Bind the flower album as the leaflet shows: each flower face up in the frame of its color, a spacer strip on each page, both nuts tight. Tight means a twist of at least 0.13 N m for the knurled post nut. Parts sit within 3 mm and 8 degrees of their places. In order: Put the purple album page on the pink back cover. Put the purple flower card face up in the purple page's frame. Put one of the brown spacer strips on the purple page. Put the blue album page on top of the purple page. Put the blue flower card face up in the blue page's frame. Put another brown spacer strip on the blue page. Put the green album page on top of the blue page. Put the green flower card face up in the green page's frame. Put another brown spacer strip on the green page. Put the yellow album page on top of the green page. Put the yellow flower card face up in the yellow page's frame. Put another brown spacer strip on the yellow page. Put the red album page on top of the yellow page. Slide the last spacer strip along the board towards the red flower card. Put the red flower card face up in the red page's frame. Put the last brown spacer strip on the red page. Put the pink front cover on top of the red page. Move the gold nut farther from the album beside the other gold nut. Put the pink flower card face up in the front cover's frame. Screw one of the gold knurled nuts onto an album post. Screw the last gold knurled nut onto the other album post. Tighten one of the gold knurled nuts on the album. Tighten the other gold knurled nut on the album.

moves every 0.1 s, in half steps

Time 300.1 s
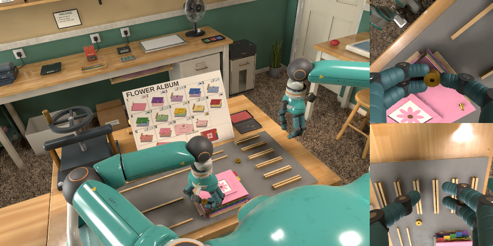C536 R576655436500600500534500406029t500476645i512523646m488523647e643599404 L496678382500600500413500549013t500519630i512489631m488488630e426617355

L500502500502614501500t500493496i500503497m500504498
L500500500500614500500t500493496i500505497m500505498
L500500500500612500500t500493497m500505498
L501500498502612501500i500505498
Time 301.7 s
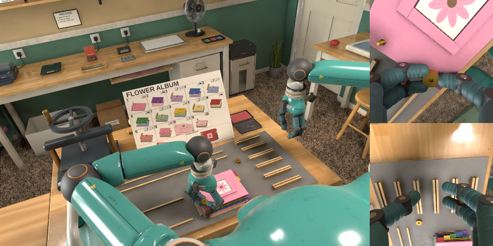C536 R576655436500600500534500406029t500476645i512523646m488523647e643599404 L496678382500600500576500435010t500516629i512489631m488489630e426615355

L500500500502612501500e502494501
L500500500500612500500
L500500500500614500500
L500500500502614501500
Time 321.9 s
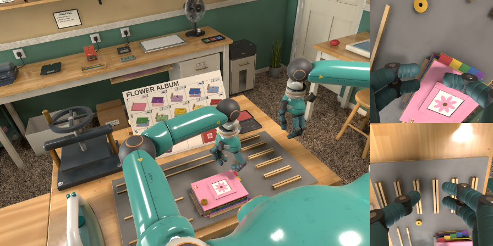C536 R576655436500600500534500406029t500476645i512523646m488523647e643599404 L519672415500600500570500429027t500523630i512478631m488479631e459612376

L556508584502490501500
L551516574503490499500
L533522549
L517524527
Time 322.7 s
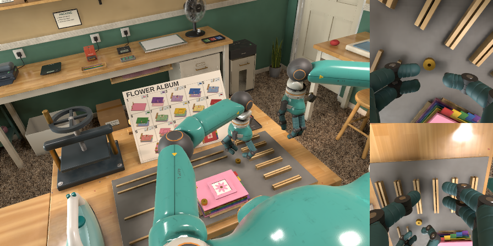C536 R576655436500600500534500406029t500476645i512523646m488523647e643599404 L532677434499600500576501435027t500523630i512478631m488479631e480615380

L499510502
L496522502
L495534504
L497538505
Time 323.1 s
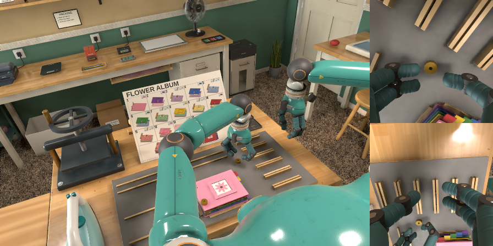C536 R576655436500600500534500406029t500476645i512523646m488523647e643599404 L531681435499600501576501435027t500523630i512478631m488479631e480617380

L498534503
L499526502
L500516500
L500510500
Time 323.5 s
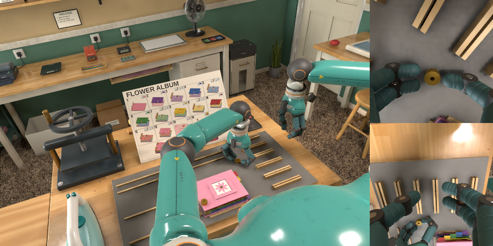C536 R576655436500600500534500406029t500476645i512523646m488523647e643599404 L531687435499600500576501435027t500523630i512478631m488479631e481621380

hold
hold
hold
Lt500495500i500505500m500505500
hold
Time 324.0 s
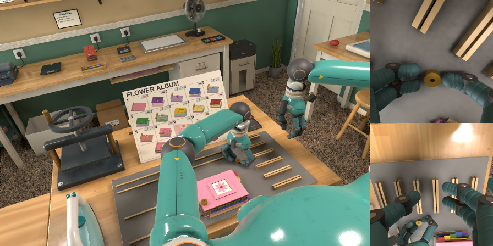C536 R576655436500600500534500406029t500476645i512523646m488523647e643599404 L531688435499600501576501435027t500523630i512479631m488479631e481621380

Li500505500m500505500
Lt500497500i500505500m500505500
Lt500497500i500505500m500505500
Lt500497500i500505500m500505500
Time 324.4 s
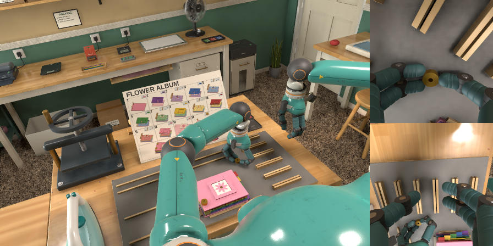C536 R576655436500600500534500406029t500476645i512523646m488523647e643599404 L531688435499600501576501435016t500518630i512485631m488485631e481621380

Lt500502500i500505500m500500499
Li500505500
Lt500498498i500501499m500502498
Lt500495498m500504499
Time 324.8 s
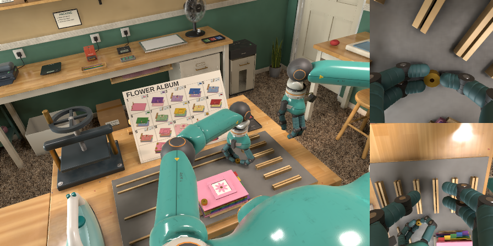C536 R576655436500600500534500406029t500476645i512523646m488523647e643599404 L531688435499600501576501435014t500519630i512490631m488486630e481621380

Lt500496499m500503500
hold
Lm500503499
hold
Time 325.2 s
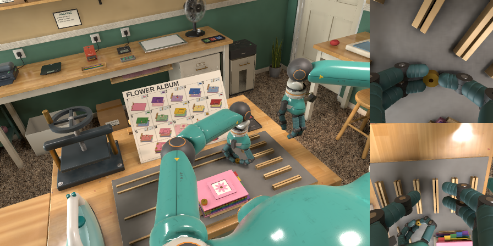C536 R576655436500600500534500406029t500476645i512523646m488523647e643599404 L531688435499600501576501435013t500517630i512488630m488486631e481621380

hold
L500496500
L500492500
L498484499500498500500
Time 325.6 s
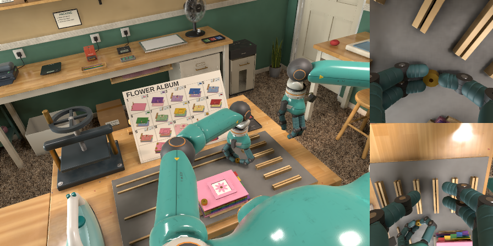C536 R576655436500600500534500406029t500476645i512523646m488523647e643599404 L531687435499600501576501435013t500517630i512488630m488486631e481620380

L495474497500496500500
L487452490500490500500
L478436482500484500500
L466440475500474500500
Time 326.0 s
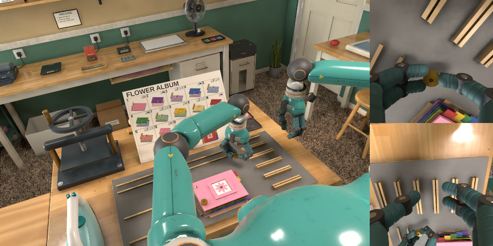C536 R576655436500600500534500406029t500476645i512523646m488523647e643599404 L528677433499600501580502441013t500517630i512488630m488486631e476615380

L461458469498468499500
L455478463498464499500
L453492462500462500500
L451500461500462500500
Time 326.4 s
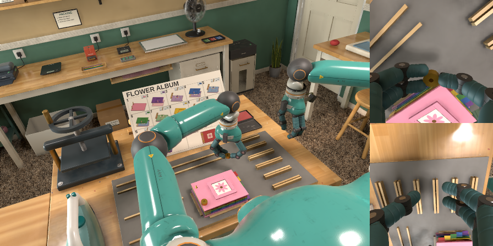C536 R576655436500600500534500406029t500476645i512523646m488523647e643599404 L519671425499600501593501463013t500517630i512488630m488486631e462612377

L450500462498462499500
L452500463498462499500
L453502462498462499500
L451500461498462499500
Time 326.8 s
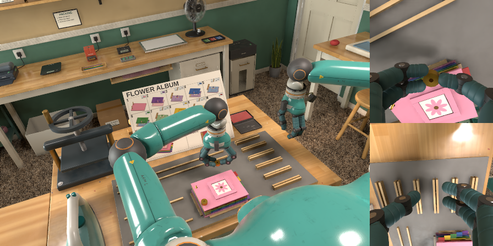C536 R576655436500600500534500406029t500476645i512523646m488523647e643599404 L510672418499600501599501487013t500517630i512488630m488486631e449611372

L451500461498460499500
L451500461498460499500
L451500461498462499500
L450504462500462500500
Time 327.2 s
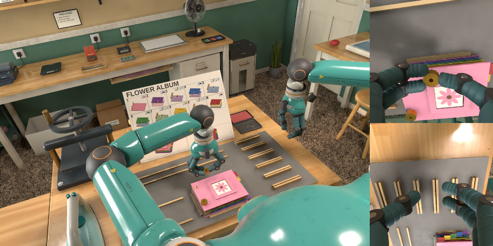C536 R576655436500600500534500406029t500476645i512523646m488523647e643599404 L499672410500600500599500517013t500517630i512488630m488486631e437611364

L454510464500464500500
L466512472497472501500
L477512481497474501500
L489506491500450500500
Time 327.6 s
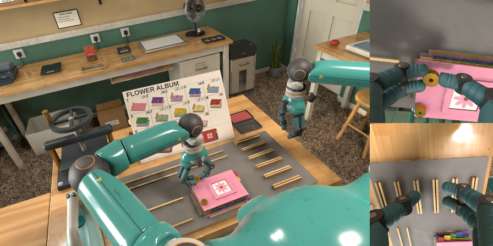C536 R576655436500600500534500406029t500476645i512523646m488523647e643599404 L490674402500600500591500542013t500517630i512488630m488486631e430612358

L497502498500420500500
L500500500498404499500e500492500
L500500500498400499500
L500500500500400500500m500504497
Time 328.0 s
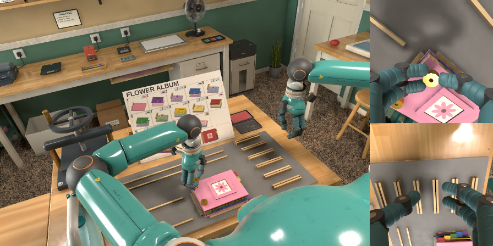C536 R576655436500600500534500406029t500476645i512523646m488523647e643599404 L489674402500600500546500589013t500517630i512488630m488486631e429611358

L500500500500402500500
L500500500500402500500t500497499i500501500m500505497
L500500500498400499500
L500500500498400499500
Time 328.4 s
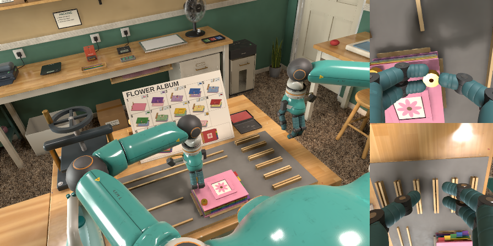C536 R576655436500600500534500406029t500476645i512523646m488523647e643599404 L489674402500600500474500597012t500517630i512489630m488486630e429611358

L500500500500400500500
L500498500500400500500e500490500
L500498500500400500500
L500500500500400500500
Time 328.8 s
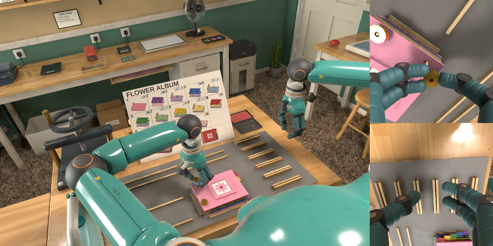C536 R576655436500600500534500406029t500476645i512523646m488523647e643599404 L489674402500600500421500561012t500517630i512489631m488486630e429610358

L500502500500400500500
L500500500499402497500
L500500500499408497500
L500500500500440500500
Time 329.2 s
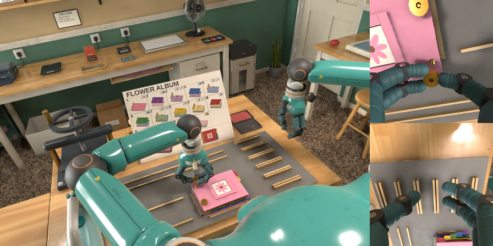C536 R576655436500600500534500406029t500476645i512523646m488523647e643599404 L489674402501600500401501485012t500517630i512489631m488486630e429610358

hold
hold
hold
L501504491
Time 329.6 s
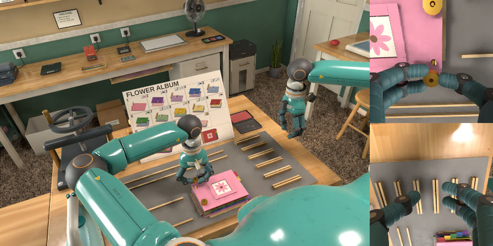C536 R576655436500600500534500406029t500476645i512523646m488523647e643599404 L490674402500600500403500476012t500517630i512489631m488486630e429610358

L502508485
L502508485
L502506489
L500506496
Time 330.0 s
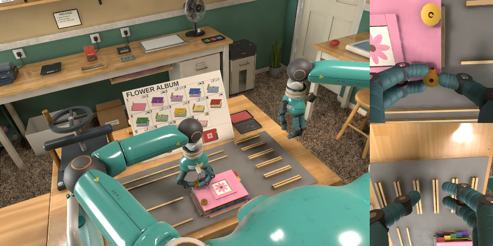C536 R576655436500600500534500406029t500476645i512523646m488523647e643599404 L490675399500600500403500476012t500517630i512489631m488486630e429610357

L498506499
hold
L500506500
L500508500
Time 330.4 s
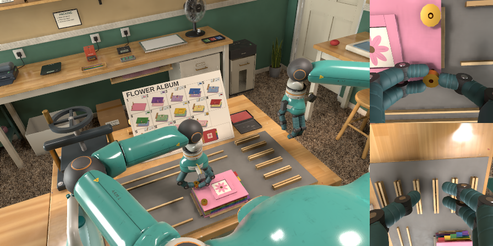C536 R576655436500600500534500406029t500476645i512523646m488523647e643599404 L490676399500600500403500476012t500516629i512489631m488486630e428611357

L498508499
hold
hold
L500504500
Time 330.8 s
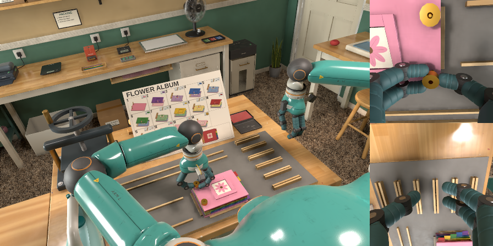C536 R576655436500600500534500406029t500476645i512523646m488523647e643599404 L490677399500600500403500476011t500516629i512489631m488487629e428611357

hold
hold
L503502499
hold
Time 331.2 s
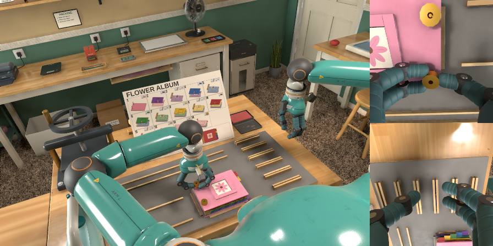C536 R576655436500600500534500406029t500476645i512523646m488523647e643599404 L490677399500600500403500476011t500516629i512489631m488487629e428611357

L502502501
L499502502
L497502501
L497502501
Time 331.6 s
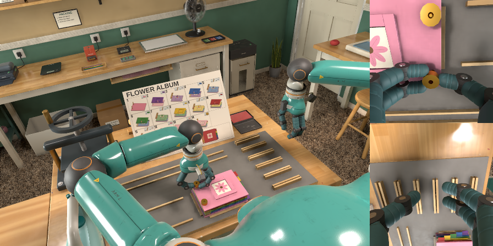C536 R576655436500600500534500406029t500476645i512523646m488523647e643599404 L490677399500600500403500476011t500516629i512489631m488487629e428611357

L498502499
L497502498
L499502497
hold
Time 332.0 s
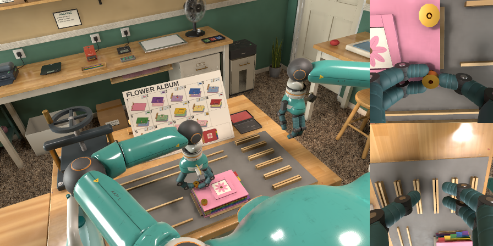C536 R576655436500600500534500406029t500476645i512523646m488523647e643599404 L490677399500600500403500476011t500516629i512489631m488487629e428611357

L503502499
hold
L502502501t500498500i500502499m500504499
hold
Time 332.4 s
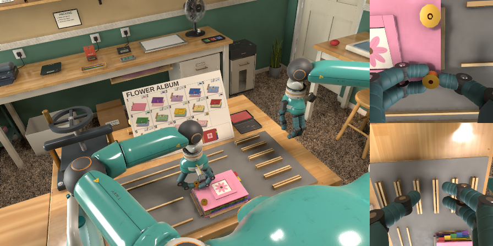C536 R576655436500600500534500406029t500476645i512523646m488523647e643599404 L490677399500600500403500476011t500516629i512489631m488487629e428611357

hold
L500504500
hold
hold
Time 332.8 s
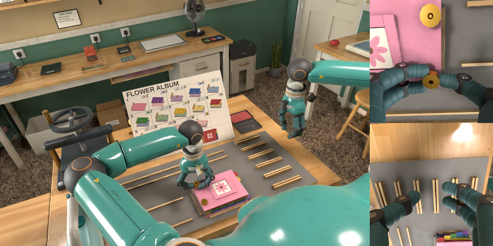C536 R576655436500600500534500406029t500476645i512523646m488523647e643599404 L490677399500600500403500476011t500516630i512489630m488488629e428611357

L500500500
L499498502
L499494502
L500490504i500501500m500503499
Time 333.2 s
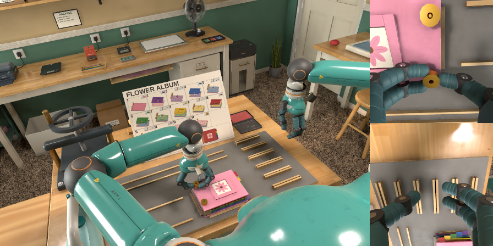C536 R576655436500600500534500406029t500476645i512523646m488523647e643599404 L490676399500600500403500476011t500517630i512489630m488488630e428611357

L498488511
L499490513
L500494512m500502499
L499498509
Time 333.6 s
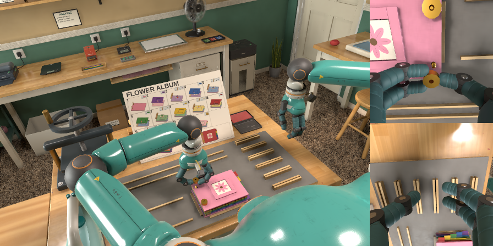C536 R576655436500600500534500406029t500476645i512523646m488523647e643599404 L490674401500600500403500476011t500517630i512489631m488488630e429610358

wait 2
L500500500
hold
L501500498
L502504489
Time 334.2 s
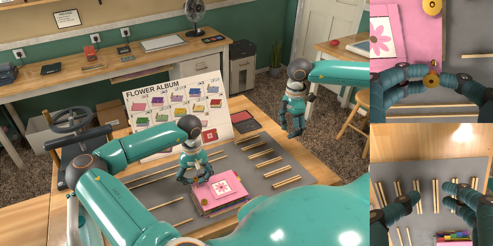C536 R576655436500600500534500406029t500476645i512523646m488523647e643599404 L490674401500600500403500476012t500517630i512489631m488487630e429610358

L502506482
L502506482
L500506488
L499506494
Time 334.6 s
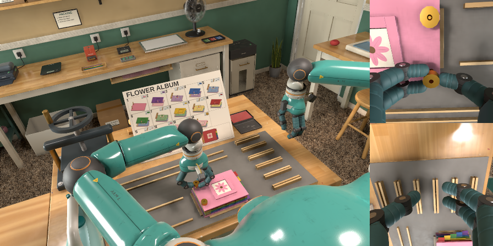C536 R576655436500600500534500406029t500476645i512523646m488523647e643599404 L490676398500600500403500476012t500517630i512489631m488487630e428610357

L499504497
L501504498
L500504500
L500506500
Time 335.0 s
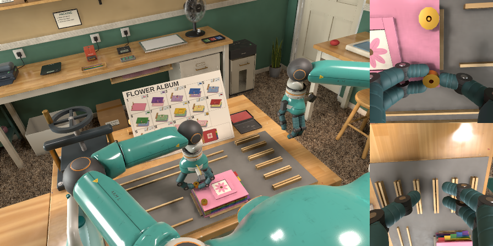C536 R576655436500600500534500406029t500476645i512523646m488523647e643599404 L490676398500600500403500476012t500517630i512489631m488487630e428611357

hold
hold
L500502500i500501499m500502500
hold
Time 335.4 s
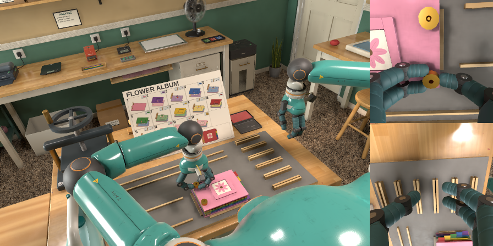C536 R576655436500600500534500406029t500476645i512523646m488523647e643599404 L490677398500600500403500476011t500517630i512489631m488487630e428611357

hold
L502502501t500497498m500503499
L503500502i500502499
hold
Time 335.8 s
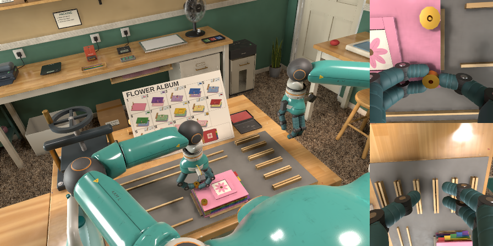C536 R576655436500600500534500406029t500476645i512523646m488523647e643599404 L490677398500600500403500476011t500516629i512489630m488487630e428611357

L499500502
L497500501
L496500500
hold
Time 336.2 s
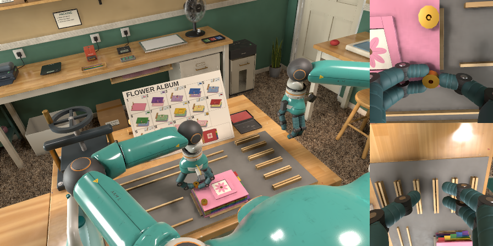C536 R576655436500600500534500406029t500476645i512523646m488523647e643599404 L490677398500600500403500476011t500516629i512489630m488487630e428611357

L499500497
hold
L502500497
L504500498t500498499i500501499e502492501
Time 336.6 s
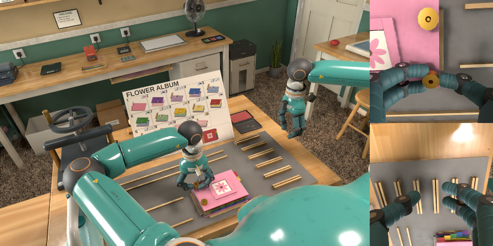C536 R576655436500600500534500406029t500476645i512523646m488523647e643599404 L490677398500600500403500476011t500516629i512489630m488487630e428611356

hold
L502500504
hold
L499502502
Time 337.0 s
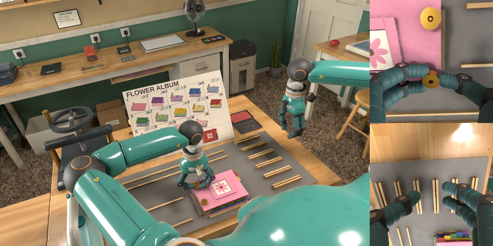C536 R576655436500600500534500406029t500476645i512523646m488523647e643599404 L490677398500600500403500476011t500516629i512489630m488487630e428610357

hold
L498502499
hold
hold
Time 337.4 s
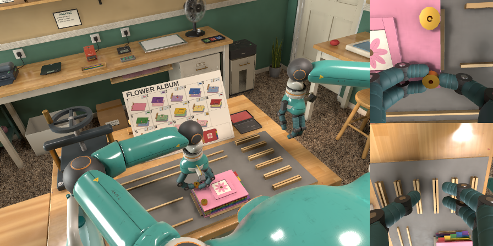C536 R576655436500600500534500406029t500476645i512523646m488523647e643599404 L490677398500600500403500476011t500516629i512489630m488487630e428610357

L498498499
L499496502
L500492504
L500488507
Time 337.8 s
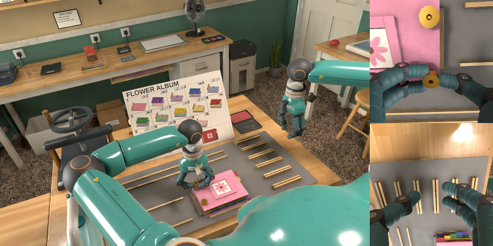C536 R576655436500600500534500406029t500476645i512523646m488523647e643599404 L490676399500600500403500476011t500516629i512489630m488487630e428610357

L500490512
L499492516
L498496515
L498498511
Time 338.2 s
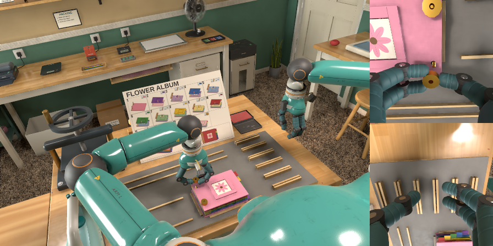C536 R576655436500600500534500406029t500476645i512523646m488523647e643599404 L490674401500600500403500476011t500516629i512489630m488487630e429609358

hold
hold
hold
L502502489
L503506480
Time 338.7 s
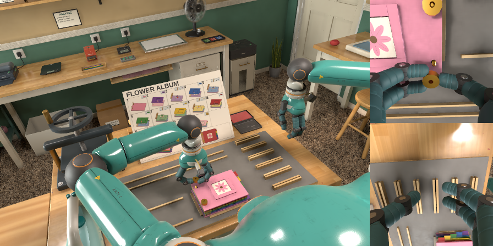C536 R576655436500600500534500406029t500476645i512523646m488523647e643599404 L490674401500600500403500476011t500516629i512489630m488487630e429609358

L502508482
L500506488
L500504493
L499504497
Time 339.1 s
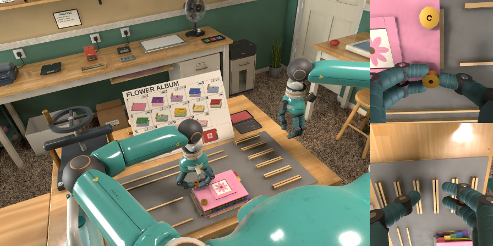C536 R576655436500600500534500406029t500476645i512523646m488523647e643599404 L490676398500600500403500476011t500516629i512489630m488487630e428610357

L500506500
L500506500
L501504498
L501504498
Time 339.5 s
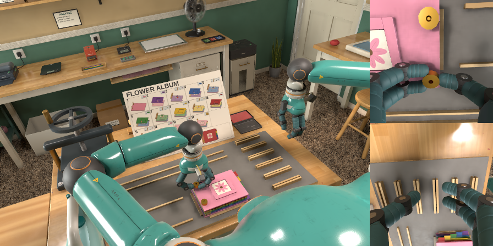C536 R576655436500600500534500406029t500476645i512523646m488523647e643599404 L490677398500600500403500476011t500516629i512489630m488487630e428610357

hold
hold
Lt500498500i500501500
Lm500503499
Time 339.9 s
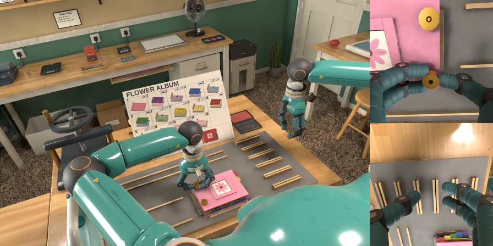C536 R576655436500600500534500406029t500476645i512523646m488523647e643599404 L490677398500600500403500476011t500516629i512489630m488488630e428610357

hold
L502500501t500497499
L503500502
L501500503
